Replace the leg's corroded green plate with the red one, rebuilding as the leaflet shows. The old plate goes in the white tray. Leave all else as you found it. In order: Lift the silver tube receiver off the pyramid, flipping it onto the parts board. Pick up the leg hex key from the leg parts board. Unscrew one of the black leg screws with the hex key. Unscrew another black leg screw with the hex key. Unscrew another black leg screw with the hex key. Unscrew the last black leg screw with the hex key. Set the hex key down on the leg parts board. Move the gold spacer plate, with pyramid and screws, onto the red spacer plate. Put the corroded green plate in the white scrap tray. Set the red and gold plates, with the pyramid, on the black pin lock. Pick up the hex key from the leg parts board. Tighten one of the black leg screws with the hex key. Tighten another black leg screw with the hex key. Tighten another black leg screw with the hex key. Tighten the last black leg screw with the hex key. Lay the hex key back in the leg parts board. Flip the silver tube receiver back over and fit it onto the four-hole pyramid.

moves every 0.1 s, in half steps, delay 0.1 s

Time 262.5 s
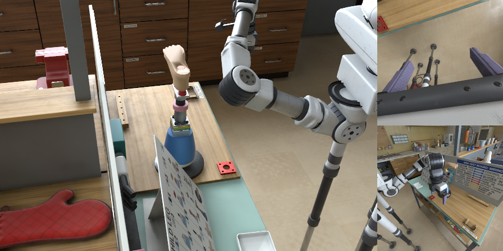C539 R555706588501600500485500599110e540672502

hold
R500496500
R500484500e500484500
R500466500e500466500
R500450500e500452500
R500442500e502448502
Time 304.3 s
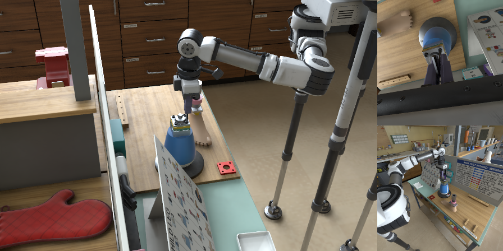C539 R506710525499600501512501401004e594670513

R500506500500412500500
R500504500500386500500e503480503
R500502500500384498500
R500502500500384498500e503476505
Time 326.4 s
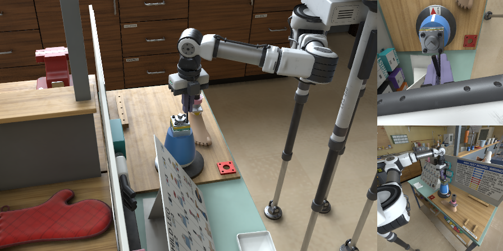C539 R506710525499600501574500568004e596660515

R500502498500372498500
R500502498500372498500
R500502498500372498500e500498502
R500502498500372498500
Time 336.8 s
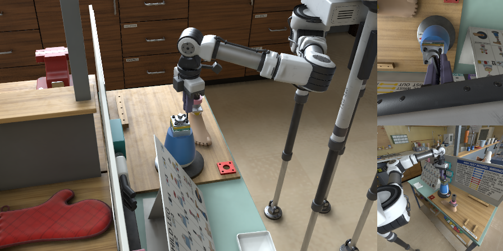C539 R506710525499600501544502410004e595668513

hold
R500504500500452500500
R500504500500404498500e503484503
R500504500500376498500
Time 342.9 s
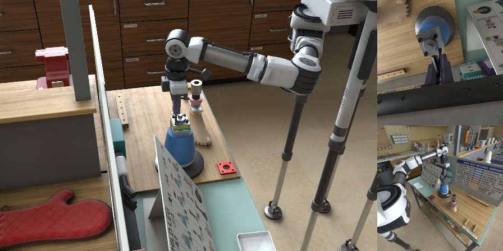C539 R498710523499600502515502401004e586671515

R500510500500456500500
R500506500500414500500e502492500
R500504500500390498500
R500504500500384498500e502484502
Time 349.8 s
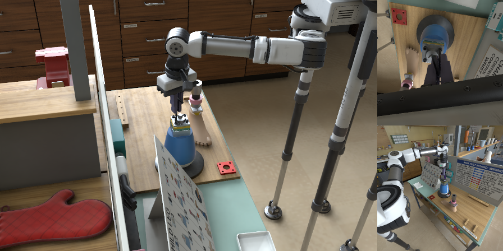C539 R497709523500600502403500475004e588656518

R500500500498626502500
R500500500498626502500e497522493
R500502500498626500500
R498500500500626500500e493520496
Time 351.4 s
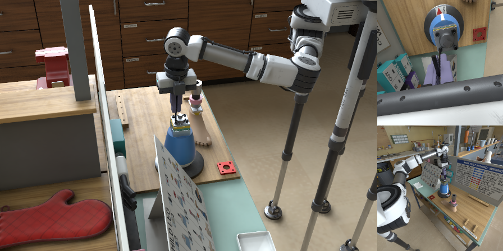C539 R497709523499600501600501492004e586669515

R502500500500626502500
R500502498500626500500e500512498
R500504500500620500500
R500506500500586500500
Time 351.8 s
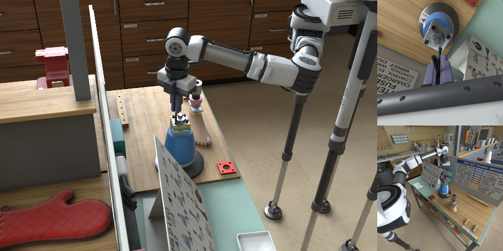C539 R498709523500600502561501421004e586670515

R500508500500548500500
R500510500500518500500
R500510500
R500508500
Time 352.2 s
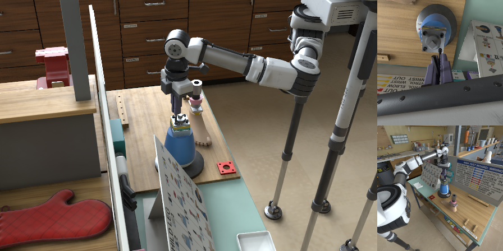C539 R497711523500600502550502413004e585673515

R500504500500500500500
hold
hold
R500504500500450500500e502492500
R500504500500402500500
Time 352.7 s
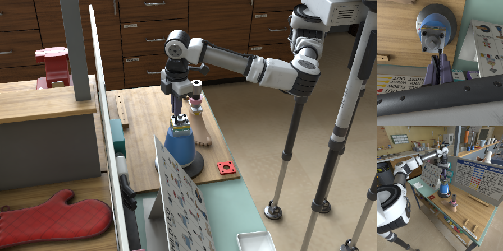C539 R498711523499600501566501425004e586672515

R500504500502374498500e506484501
R500504500502372498500
R500504500502370498500e502482502
R500504500500370498500
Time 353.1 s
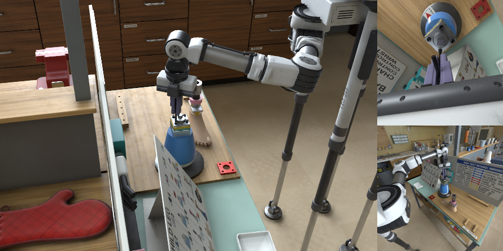C539 R497711523499600502600501491004e586669515

R498504500500370498500e503484503
R498504500500372498500
R500504500502372498500e503482503
R500504500502370498500
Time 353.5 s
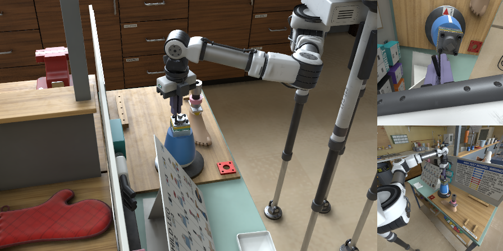C539 R497711523499600502562499578004e587666515

R500502500500370498500e505476505
R500502500500372498500
R500502498500372498500e501476506
R500502498502372498500e501476506
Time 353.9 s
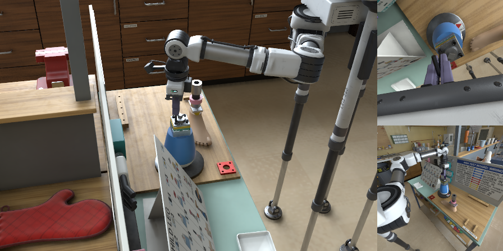C539 R497711523499600501490499599004e587662516

R500502498502372498500
R500502500500372498500e503476507
R500502500500372498500e502472509
R500502500500372498500
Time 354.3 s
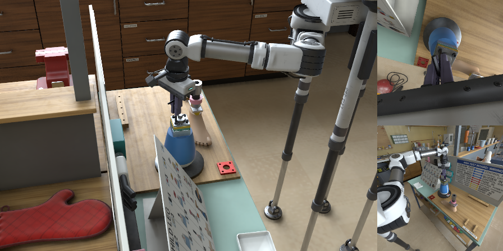C539 R497711523499600502411499546004e588657518

R500502500500374500500e502500500
R500502500500374500500
R500502500502372500500
R500502498502372498500e500502498
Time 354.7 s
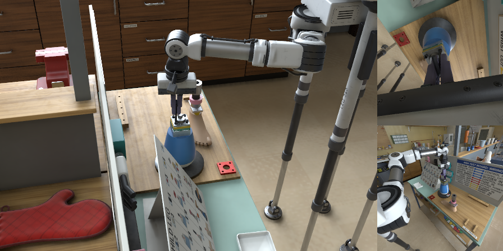C539 R497711523499600501408500461004e588656518

R500502500502372498500
R500500500500380498500e501486504
R500492500500422500500
R500484500500474500500
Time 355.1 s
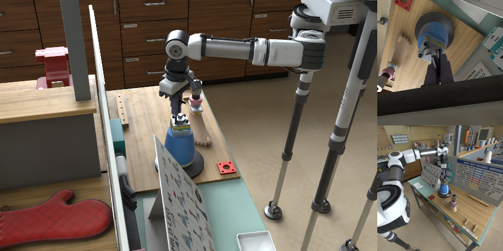C539 R498710523500600502452501412004e588654519

R500484500500542502500
R500492500498594502500e499514496
R500500500498622500500e497524493
R498500500498626500500
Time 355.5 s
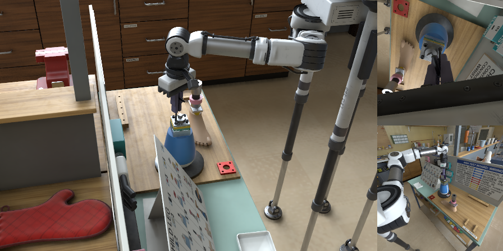C539 R498708523499600501415500447004e588656518

R498502500500626500500e495526493
R500500500500626500500
R500500500500626500500e498510498
R500500500500626502500e498508498
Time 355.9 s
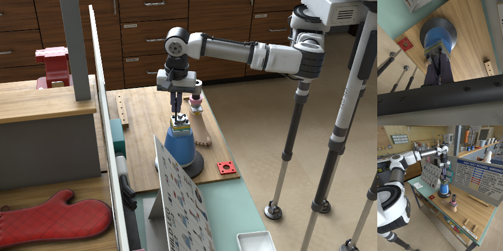C539 R497708523500600502409499541004e587661517

R498500500500626502500
R500500500498626502500e497520495
R500500502498626502500
R500500500498626500500e497516497
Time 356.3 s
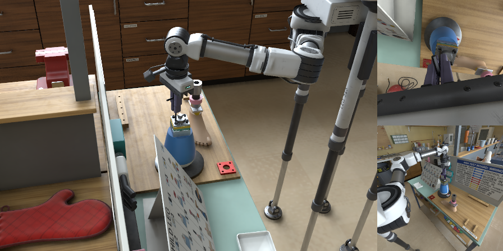C539 R497708523499600501472498596004e587664516

R500500502500626500500
R500500500500626500500e498514498
R500502500500626502500
R500500500498626502500e498512498
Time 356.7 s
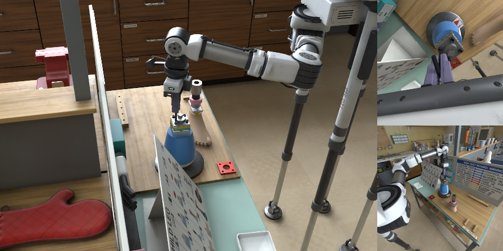C539 R497708523499600502546499589004e586668515

R500502502498626502500
R500500502500626500500e498510500
R500500500500626500500e502500500
R502500498500626502500e506484501
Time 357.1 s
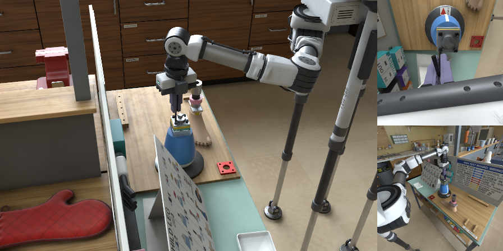C539 R497708523500600502599500511004e585670515

R502498500500626502500
R502498500500626502500e502504498
R500502500498626502500
R500504498498620502500e500510498
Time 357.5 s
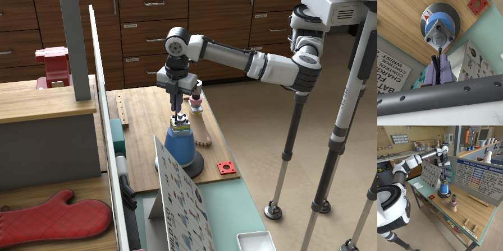C539 R498708523499600501580501440004e586670515

R500506500500586500500
R500506500500548500500
R500510500500518500500
R500512500
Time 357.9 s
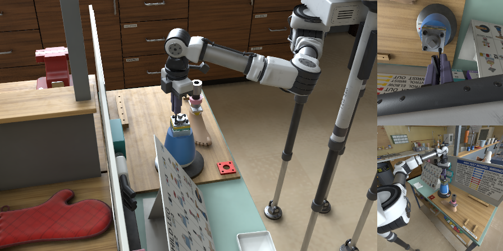C539 R498710523499600501548502412004e586672515

hold
R500504500
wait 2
R500504500500450498500e504492501
R500504500502402498500
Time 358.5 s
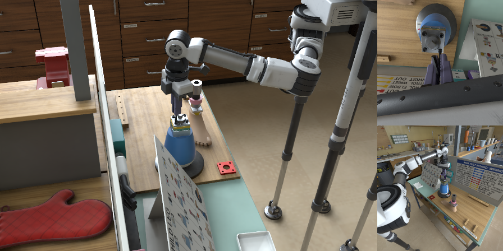C539 R498710523499600501556501417004e586672515

R500504500502374498500e504488501
R498504500500372498500
R498504500500370498500e502484502
R500504500500370498500
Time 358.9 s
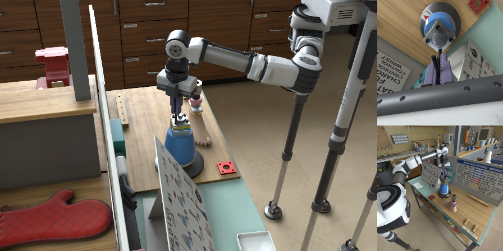C539 R497710523500600501598501478004e586669515

R500504500500370500500e503480503
R500504500500370498500
R498504500502370498500e501480504
R498502500502370498500
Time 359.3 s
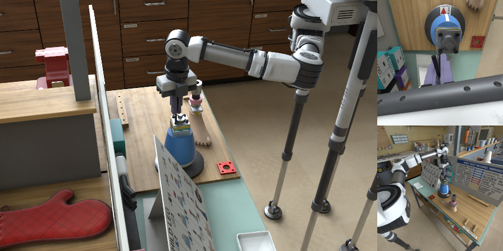C539 R497710523499600501579500561004e587666516

R500502500500370498500e503478505
R500502500500370498500
R500502498500370500500e505476505
R500502498502372500500
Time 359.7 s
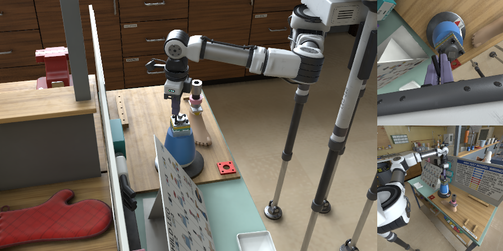C539 R497710523499600501490499600004e587662516

R500502498502372498500e503474507
R500502500500372498500
R500502500500372498500e500470510
R500502500500372498500e501488504
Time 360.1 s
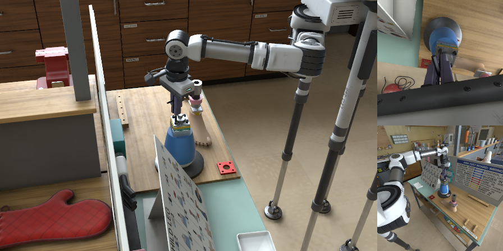C539 R497710523499600501417499556004e588657518

R500502498502372498500
R500502500500372498500
R500502500500372500500e500504498
R500502500500372500500
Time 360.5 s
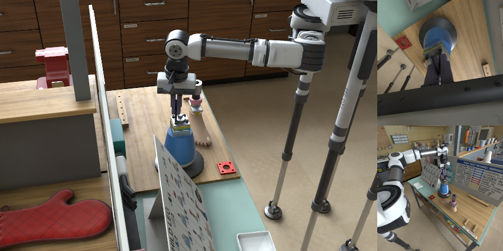C539 R497710523500600501402500482004e588656518

R500502500502372500500
R500500500502380500500
R500492500500420500500
R500484500500474500500e499484506
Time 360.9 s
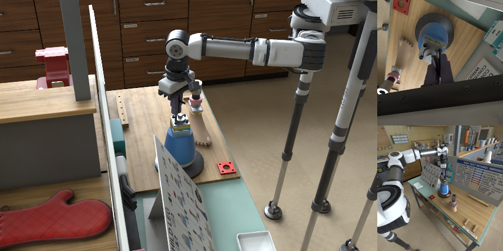C539 R498710523499600501451501413004e588655519

R500484500500542500500e498496502
R500492500500594500500e497514495
R498500500500620500500e496528491
R498502500498626502500
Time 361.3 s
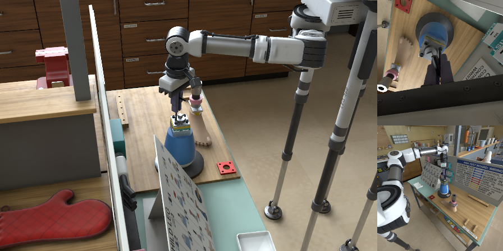C539 R498708523499600502422501438004e588656518

R498502500498626502500e497524493
R500500500498626500500
R500498500500626500500e497512497
R500500500500626500500e498510498
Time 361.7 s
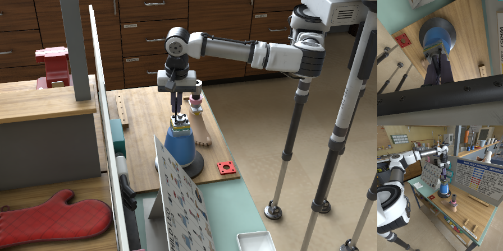C539 R497708523500600501402499520004e587661517

R500500500500626502500
R500500500498626502500e497518495
R500500500498626502500
R500500500498626500500e497516497
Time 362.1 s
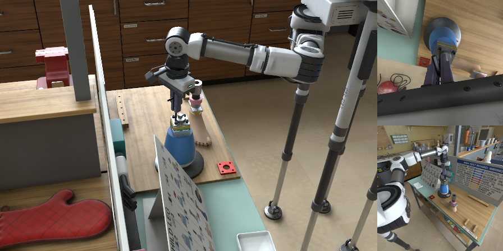C539 R497708523499600501452499588004e587664516

R500502502500626500500
R500500502500626500500e494514499
R500500500500626500500
R500498500498626502500e500512498
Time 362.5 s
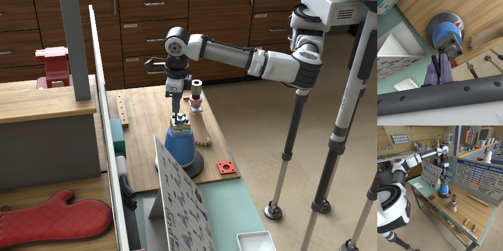C539 R497708523500600502536498593004e586667516

R500502500500626502500
R500500500500626502500e498512498
R500500500500626502500e500498500
R502500500498628502500e506482501
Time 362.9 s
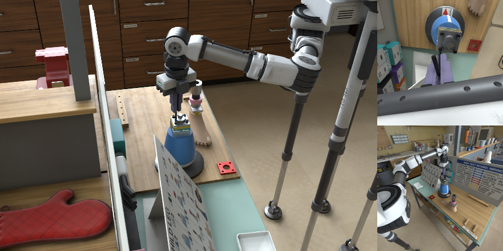C539 R497708523499600502595500533004e586670515

R502500500498628502500
R500498500500626502500e498504500
R500504500500626500500
R500504500500620500500e496512499
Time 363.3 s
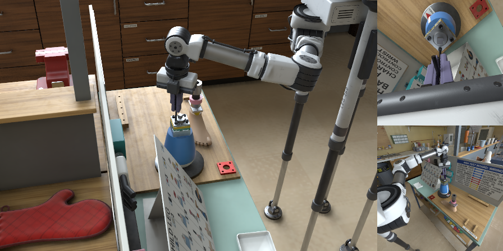C539 R497708523499600502586502449004e586670515

R500504500500586500500
R500506500500546500500
R500510500500518500500
R500512500
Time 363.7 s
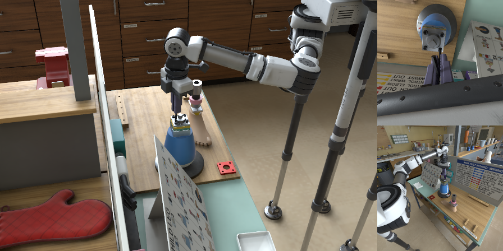C539 R497709523500600502549502413004e585672515

R500508500
R500504500
hold
hold
R500504500500450500500e502492500
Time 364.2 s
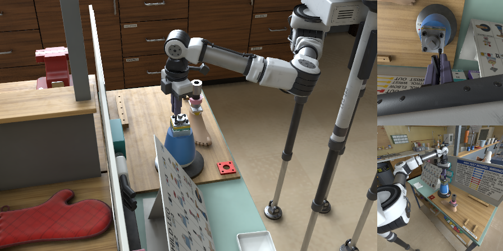C539 R497710523500600502548502412004e585672515

R500504500500402500500
R500504500500374500500e504486501
R500504500500370498500
R500504500502370498500e502484502
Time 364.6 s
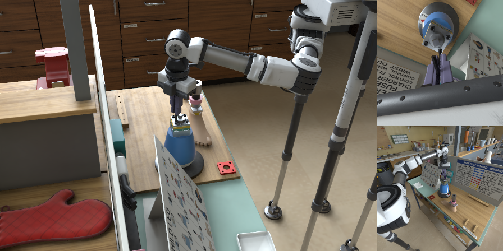C539 R497710523499600501595501468004e586670515

R500504500502370498500
R498504500500370498500e503482503
R498504500500370498500
R498504500500370498500e503478505
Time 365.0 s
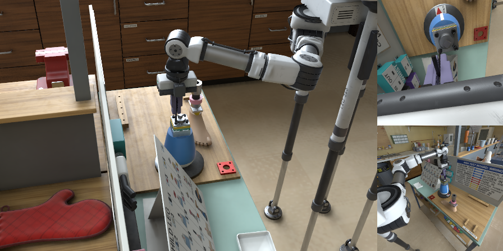C539 R497710523499600501590500543004e586667515

R500504500502370500500
R500502498502370500500e505480503
R500502498502370498500e503478505
R500502500500370498500
